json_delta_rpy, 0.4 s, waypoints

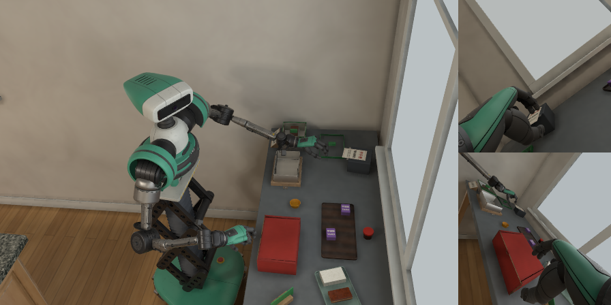R 400 -284 186, 23 25 -94, 63 69 34, 69, tips 15 5 124, 24 89 125, 6 89 125, -10 40 66, -22 39 59. L 623 382 118, 71 0 -70, -70 -1 -71, 30, tips 15 -24 125, 23 -69 126, 6 -69 125, -10 -41 66, -21 -39 59. Base. Camera 804 -1357 1607, -28 72 -64, 95 29 -10

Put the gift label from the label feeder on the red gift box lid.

{"right": {"position": {"x": 0.6, "y": -0.8, "z": -0.5}, "rotation": {"roll": 0.0, "pitch": 0.1, "yaw": 0.0}, "thumb": {"thumb_x": 0.1, "thumb_y": -0.3, "thumb_z": 0.0}, "index": {"index_x": 0.0, "index_y": 0.2, "index_z": 0.0}, "middle": {"middle_x": 0.0, "middle_y": -0.4, "middle_z": 0.0}, "ring": {"ring_x": 0.0, "ring_y": 0.0, "ring_z": -0.2}, "little": {"little_x": 0.4, "little_y": 0.0, "little_z": -0.6}}, "left": {"position": {"x": 0.5, "y": -0.7, "z": 0.0}, "rotation": {"roll": 0.1, "pitch": 0.0, "yaw": 0.0}, "thumb": {"thumb_x": 0.1, "thumb_y": 0.0, "thumb_z": 0.1}, "index": {"index_x": 0.0, "index_y": -0.2, "index_z": 0.0}, "middle": {"middle_x": 0.0, "middle_y": -0.2, "middle_z": 0.1}, "ring": {"ring_x": -0.1, "ring_y": 0.0, "ring_z": -0.8}, "little": {"little_x": 0.0, "little_y": 0.0, "little_z": 0.5}}, "base": {"forward": 7.7, "left": 86.2, "turn_left": -2.8}}
